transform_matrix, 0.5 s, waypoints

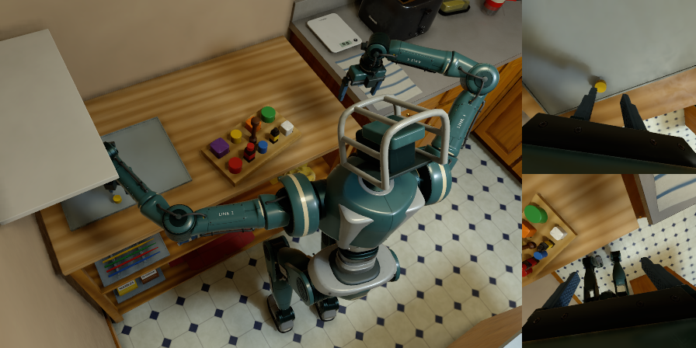R 386 -123 291, 1 0 -100, 0 -100 0, 110. L 328 702 79, 2 -1 -100, -36 -93 0, 43. Base. Camera -404 555 1299, 47 -23 -85, -29 -95 10
right matrix: 1.000 0.000 0.007 0.386 0.000 -1.000 -0.003 -0.123 0.007 0.003 -1.000 0.291; gripper: 0.110
left matrix: 0.931 -0.364 0.015 0.328 -0.364 -0.931 -0.010 0.702 0.018 0.003 -1.000 0.079; gripper: 0.043
base: 0.000 0.000 0.000

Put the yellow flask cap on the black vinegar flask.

right matrix: 1.000 0.000 0.007 0.386 0.000 -1.000 -0.004 -0.123 0.007 0.004 -1.000 0.291
left matrix: 0.946 -0.323 0.010 0.326 -0.323 -0.946 -0.002 0.721 0.010 -0.001 -1.000 0.061
